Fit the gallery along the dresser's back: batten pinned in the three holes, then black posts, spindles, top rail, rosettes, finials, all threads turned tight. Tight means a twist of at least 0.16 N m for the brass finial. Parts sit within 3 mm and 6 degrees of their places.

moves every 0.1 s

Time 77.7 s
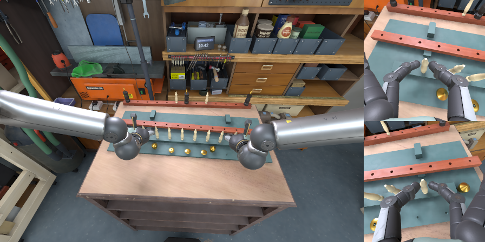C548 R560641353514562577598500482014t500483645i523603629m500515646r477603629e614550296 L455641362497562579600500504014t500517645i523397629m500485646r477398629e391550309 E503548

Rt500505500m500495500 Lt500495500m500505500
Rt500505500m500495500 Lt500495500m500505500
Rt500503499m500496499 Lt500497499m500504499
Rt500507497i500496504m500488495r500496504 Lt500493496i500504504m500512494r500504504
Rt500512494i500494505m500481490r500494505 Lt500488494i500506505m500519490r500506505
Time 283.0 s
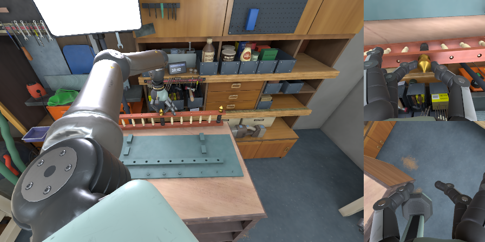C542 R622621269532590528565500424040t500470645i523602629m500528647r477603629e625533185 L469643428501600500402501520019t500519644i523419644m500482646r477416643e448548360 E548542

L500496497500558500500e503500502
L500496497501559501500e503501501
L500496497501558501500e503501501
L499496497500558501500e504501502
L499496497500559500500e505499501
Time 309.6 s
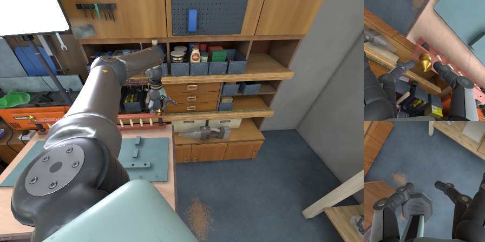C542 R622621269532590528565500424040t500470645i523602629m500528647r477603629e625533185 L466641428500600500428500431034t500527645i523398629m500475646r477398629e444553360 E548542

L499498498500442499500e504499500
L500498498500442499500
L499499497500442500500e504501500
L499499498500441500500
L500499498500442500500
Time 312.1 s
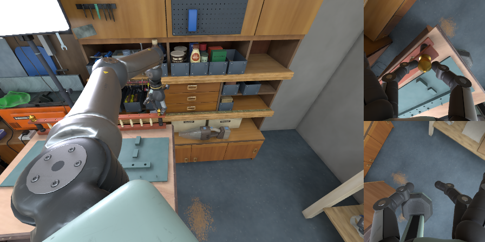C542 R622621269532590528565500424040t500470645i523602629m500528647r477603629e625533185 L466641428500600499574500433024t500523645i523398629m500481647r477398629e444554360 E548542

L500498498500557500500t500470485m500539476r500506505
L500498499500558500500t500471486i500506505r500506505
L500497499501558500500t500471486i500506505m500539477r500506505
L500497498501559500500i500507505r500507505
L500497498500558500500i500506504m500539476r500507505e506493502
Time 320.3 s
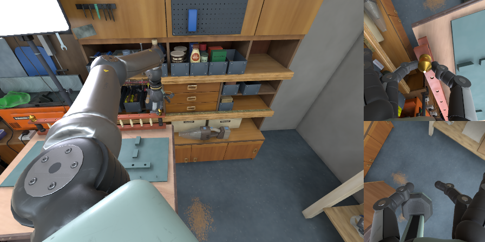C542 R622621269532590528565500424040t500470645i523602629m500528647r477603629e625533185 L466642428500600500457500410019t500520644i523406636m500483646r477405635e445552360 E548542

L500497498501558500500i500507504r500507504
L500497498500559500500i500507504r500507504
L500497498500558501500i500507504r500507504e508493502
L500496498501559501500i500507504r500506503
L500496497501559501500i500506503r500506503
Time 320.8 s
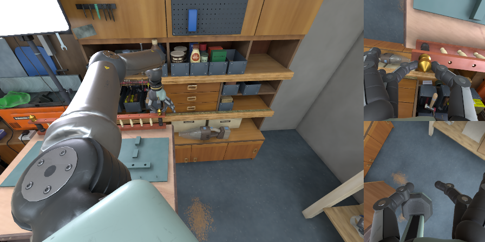C542 R622621269532590528565500424040t500470645i523602629m500528647r477603629e625533185 L466642428500600500400500497019t500520644i523416642m500483646r477416641e445549359 E548542

L500497497500559500500i500506503r500505503
L500497497500559501500
L500496498501558501500i500504502r500503502e505500501
L500497498501559501500r500504502e504502501
L499497498501558501500
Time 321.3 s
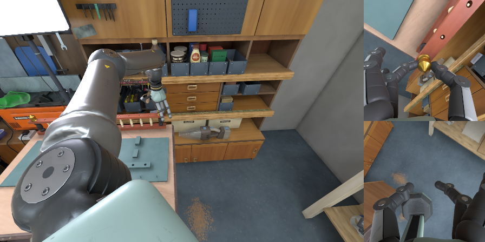C542 R622621269532590528565500424040t500470645i523602629m500528647r477603629e625533185 L466642427500600500452500588019t500520644i523422645m500483646r477421645e445548359 E548542

L499497498501558501500e503501501
L499497498500558501500
L499497498500559500500
L499497498501559500500e503499500
L499497498502559500500
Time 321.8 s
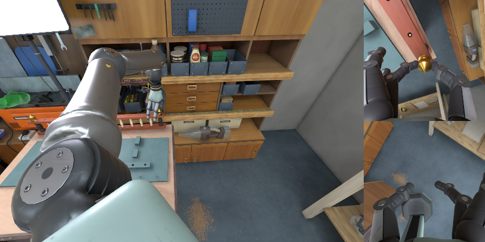C542 R622620269532590528565500424040t500470645i523602629m500528647r477603629e625532185 L466642427500600499556501583019t500520644i523422645m500483646r477423645e445547360 E548542

L499496498501558500500e502503501
L499497498501557500500e503504501
L499498498501558500500
L500497498501558500500
L500496498501558500500
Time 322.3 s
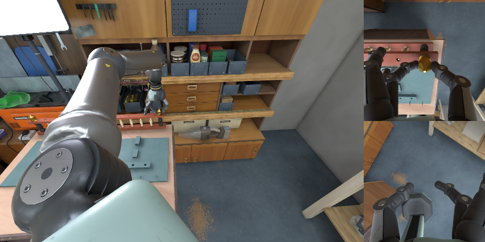C542 R622621269532590528565500424040t500470645i523602629m500528647r477603629e625533185 L466643427500600500599500489019t500520644i523422645m500483646r477423645e445547359 E548542

L500496499501554500500
L500496498500534500500
L500496498500512500500
L500497498
hold
hold
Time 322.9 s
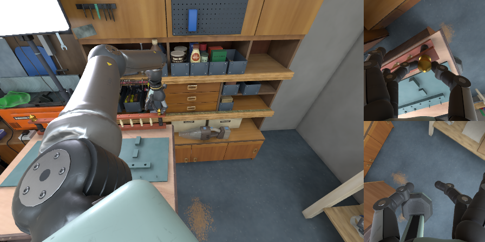C542 R622621269532590528565500424040t500470645i523602629m500528647r477603629e625533185 L466643427500600499586499450019t500520644i523422645m500483646r477423645e446545359 E548542

hold
L500495497
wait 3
L500496498t500485495m500522491
Lt500501500m500501500
L500496497501499500500m500499500
L500496497500494500500
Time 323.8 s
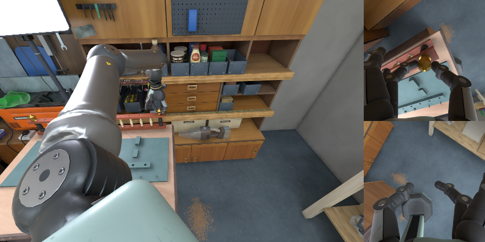C542 R622621269532590528565500424040t500470645i523602629m500528647r477603629e625533185 L466642427500600500587500450024t500522645i523422645m500481647r477423645e445544359 E548542

L500497497500475500500t500500499m500500499
L499500498500454500500t500500499
L499500498500444499500t500504500m500497500
L500500497500441499500t500505500m500496500
L500499497499441500500t500503500
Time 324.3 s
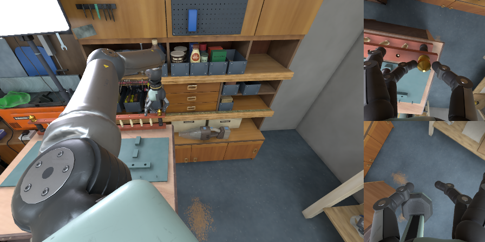C542 R622621269532590528565500424040t500470645i523602629m500528647r477603629e625533185 L466642427501600500596499527029t500525645i523422645m500478646r477423645e444548359 E548542

L500499497499441500500t500501500i500493497r500493497
L501499497500443500500i500484491m500499500r500486492
L500499497500442500500i500484491m500499500r500486492
L500499498500442499500i500485490r500487491
L500499498500442500500t500501500i500489492r500489493
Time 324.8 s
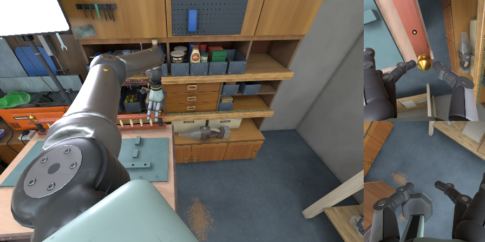C542 R622621269532590528565500424040t500470645i523602629m500528647r477603629e625533185 L466642428500600500521500598033t500526645i523405636m500476646r477408637e444552360 E548542

L500499497500441500500i500493494r500492494
L500499497500441500500i500496496r500494495e504500500
L500498498500441500500
L501497499500442499500r500498498e505500502
L500499498500443499500
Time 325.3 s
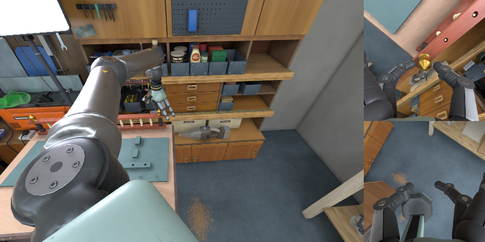C542 R622621269532590528565500424040t500470645i523602629m500528647r477603629e625533185 L466642428500600500423500563034t500527645i523398629m500476646r477402633e444553360 E548542

L499499498500441500500e504500502
L499499498500442500500r500497498
L500498499500441500500e507499502
L499499498500442500500r500496497
L500498498500442499500r500496496e503500501
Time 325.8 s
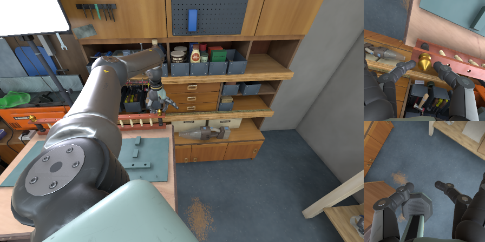C542 R622621269532590528565500424040t500470645i523602629m500528647r477603629e625533185 L466642428500600500408500460034t500527645i523398629m500475646r477400632e445553360 E548542

L499498497500442499500
L500498498500442500500r500497497e506501501
L499499498500442500500r500498498
L500498498500443500500e505500502
L499499497500442499500
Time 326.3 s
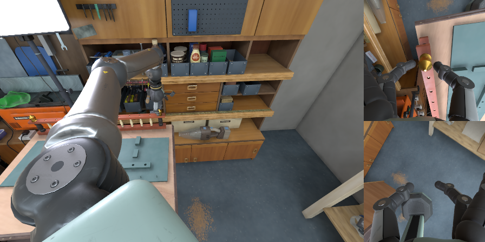C542 R622621269532590528565500424040t500470645i523602629m500528647r477603629e625533185 L466642428500600500494500400034t500527645i523398629m500475646r477401633e445553360 E548542

L501498497500442499500e502501501
L499499497500442500500r500497498
L500498498500446500500
L499499497500466500500r500496496
hold
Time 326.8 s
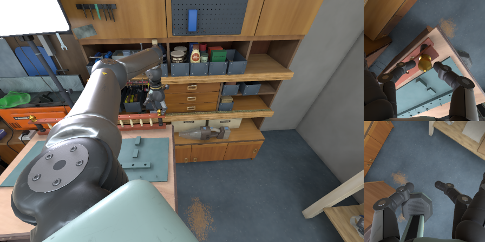C542 R622621269532590528565500424040t500470645i523602629m500528647r477603629e625533185 L466642428500600500575500434034t500527645i523398629m500475646r477400631e444555360 E548542

hold
hold
L500499498500500500500
Lt500499500m500501500
L500499498500501500500t500496500m500504500
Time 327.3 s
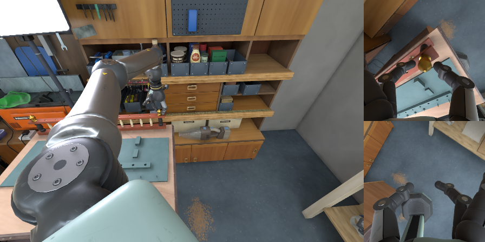C542 R622621269532590528565500424040t500470645i523602629m500528647r477603629e625533185 L466642428500600500578500437033t500527645i523398629m500476646r477397629e444555360 E548542

hold
L500499497500501500500t500496500m500504500
L500499497500501500500t500496500m500504500
L499499498500501500500t500496500m500504500
L500499498500505500500t500500501m500501500
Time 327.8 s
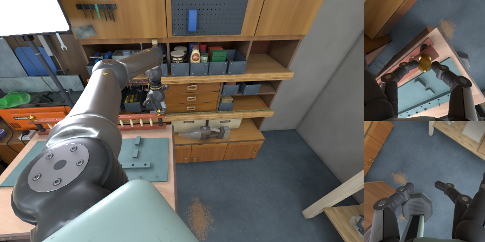C542 R622621269532590528565500424040t500470645i523602629m500528647r477603629e625533185 L466642428500600500576500435024t500522645i523398629m500481647r477397629e445555360 E548542

L500498498500525500500t500490496i500501502m500516494r500503503
L500498498501546500500t500479491i500504503m500531485r500505504e502494500
L500498498501557500500t500472486i500506505m500539477r500506505
L500498498500558500500i500506505r500506505
L500497498500559500500t500472486i500506505m500538477r500506505
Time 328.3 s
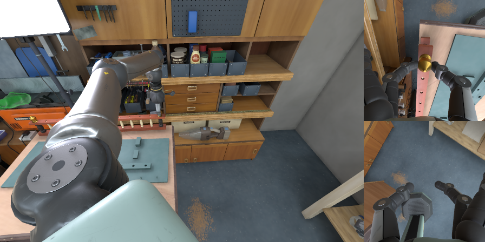C542 R622623269532590528565500424040t500470645i523602629m500528647r477603629e626534185 L466644428500600500497500400019t500520644i523404634m500483646r477404634e445554360 E548542

L500497498501558500500t500472487i500507505r500507505
L500497498501558500500i500507504r500507504e503493499
L500497498500558500500i500507504r500507504
L500497498500558501500t500473487i500507504m500539477r500507504
L501497498501559501500i500507504r500507504
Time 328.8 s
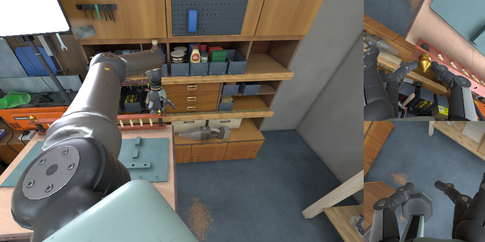C542 R622621269532590528565500424040t500470645i523602629m500528647r477603629e625533185 L466643427500600500410500456019t500520644i523414641m500483646r477415641e445550360 E548542

L500497498500558500500i500506503r500507504
L500497498500559500500i500506503r500507503
L500497498501558501500
L500497497501558501500i500504502
L500497497500558500500e505500501
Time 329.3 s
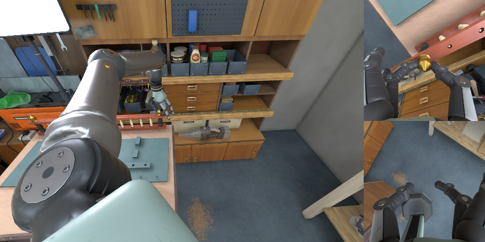C542 R622621269532590528565500424040t500470645i523602629m500528647r477603629e625533185 L466643427500600500420501560019t500520644i523421644m500483646r477423645e445548359 E548542

L499497498500558500500
L499497498501557501500e503503501
L499497498501558501500
L499497498501558500500e503502501
L499497498501558500500
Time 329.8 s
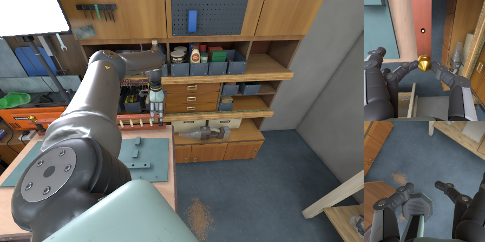C542 R622622269532590528565500424040t500470645i523602629m500528647r477603629e625533185 L466644427501600499516501599019t500520644i523422645m500483646r477423645e445549360 E548542

L499497498501559501500
L499497498501558501500e503501501
L499497498501558500500
L499497498501558500500e503502500
L499497498501558500500
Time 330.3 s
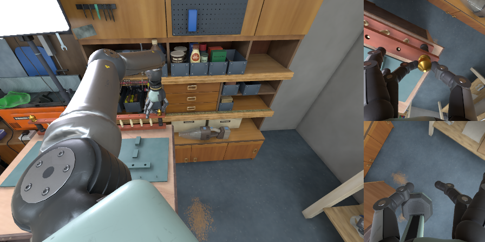C542 R622621269532590528565500424040t500470645i523602629m500528647r477603629e625533185 L466643427500600500595500531019t500520644i523422645m500483646r477423645e445548359 E548542

L499497498501558500500e504499500
L500497498501559500500
L500497498500553500500
L500497498500534500500
hold
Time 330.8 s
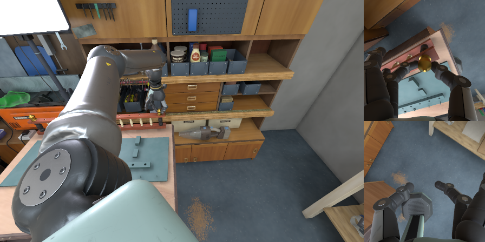C542 R622620269532590528565500424040t500470645i523602629m500528647r477603629e625532185 L466642427500600499586499449019t500520644i523422645m500483646r477423645e445545359 E548542

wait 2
Lt500486495m500522491
Lt500499500m500501500
L500497498500499500500t500501500m500499500
L500497498500494500500
L500498498500475500500t500500499m500500499
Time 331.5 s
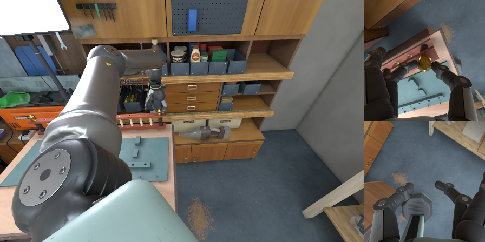C542 R622620269532590528565500424040t500470645i523602629m500528647r477603629e625532185 L466642427500600499588499452024t500522645i523422645m500480646r477423645e445545360 E548542

L499499498500454500500t500501499i500498499m500500499r500498499
L499500497500444500500t500504500m500497500
L500499497500441499500t500504500m500496500
L500499497500442499500t500502500m500497500
L500499497500442500500i500494497m500498500r500494497
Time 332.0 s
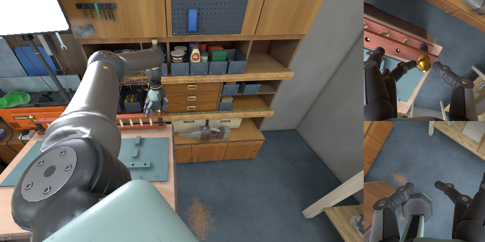C542 R622620269532590528565500424040t500470645i523602629m500528647r477603629e625532185 L466642427501600500588500547031t500526644i523421644m500477646r477421644e444549360 E548542

L501499497500442500500i500486492r500488494
L500499498500442500500t500501501i500484490m500499501r500482490
L500499498499441500500i500485490r500485490
L501499498499442499500i500490493m500499500r500490492
L500499497500442500500e504501500
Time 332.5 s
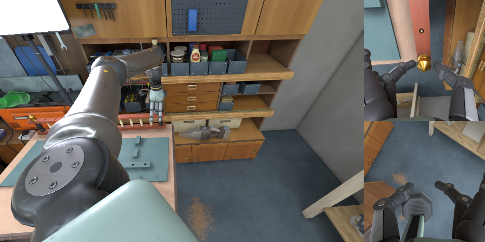C542 R622620269532590528565500424040t500470645i523602629m500528647r477603629e625532185 L466642428500600499498501600033t500526645i523401632m500476647r477403634e445553360 E548542

L499498498500442500500i500496497
L500498498500442500500e506498501
L500499498500442500500
L501498498500441500500e505500502
L500499498500441500500
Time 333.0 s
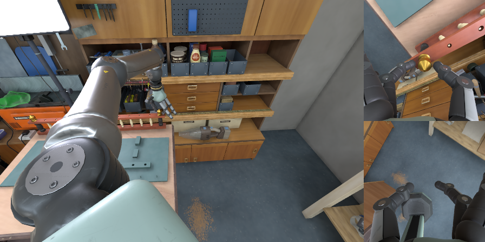C542 R622621269532590528565500424040t500470645i523602629m500528647r477603629e625533185 L466642428500600500410500544034t500527645i523397629m500475646r477404634e445553360 E548542

L500498498500442500500
L499499498500442499500e502500501
L499499498500442499500
L500498498500441500500e505498502
L500498497500441500500
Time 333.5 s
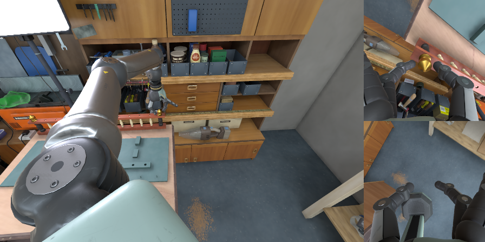C542 R622621269532590528565500424040t500470645i523602629m500528647r477603629e625533185 L466642428500600500420500440034t500527645i523397629m500475646r477404634e445553360 E548542

L500498498500442500500e505500501
L499499497500441500500
L500498498500441500500r500496496e505500502
L499499498500442499500
L500498498500441499500
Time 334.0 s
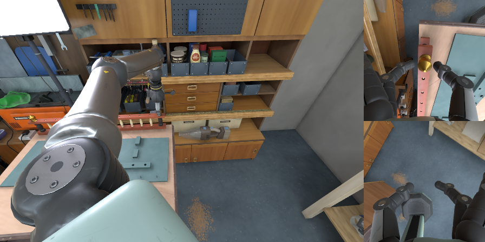C542 R622621269532590528565500424040t500470645i523602629m500528647r477603629e625533185 L466642428500600500516500401034t500527645i523397629m500475646r477404635e445554360 E548542

L499499497500441500500
L500499497500447500500
L500499497500466500500
L499499497500487500500
Le504498501
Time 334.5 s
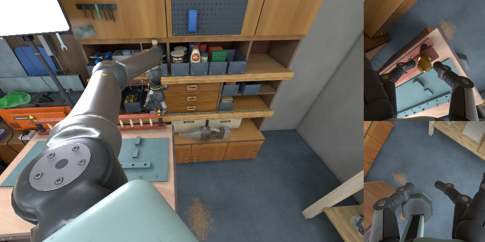C542 R622621269532590528565500424040t500470645i523602629m500528647r477603629e625533185 L466642428500600500579500439034t500527645i523397629m500475646r477404635e444556360 E548542

hold
hold
L500499498
hold
Lt500496500m500503500r500494494
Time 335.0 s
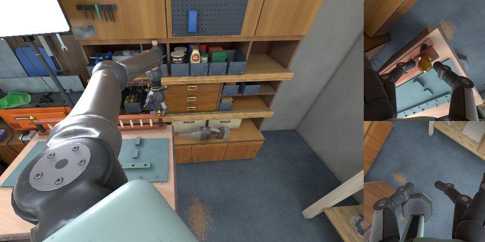C542 R622622269532590528565500424040t500470645i523602629m500528647r477603629e625533185 L466643428500600500579500439034t500527645i523397629m500475646r477404635e444556360 E548542

L500498498500501500500t500495500m500504500
Lt500494500m500504500
L500499497500501500500t500494500m500504500
L500499497500501500500t500499500m500504501
L500499498500501500500m500504500
